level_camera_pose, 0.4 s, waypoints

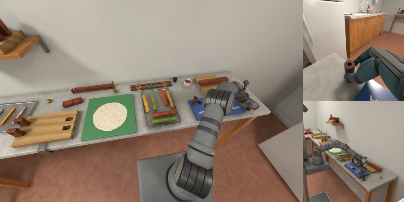R 625 589 455, 59 73 34, 50 0 -87, 9, tips 13 23 104, 13 53 105, 6 37 56. Base. Head -10 50. Camera 630, 0 77 64, 100 0 0
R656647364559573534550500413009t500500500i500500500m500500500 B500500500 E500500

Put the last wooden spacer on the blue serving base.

R654635366558573535552500415000t502514496i502486495m500500497
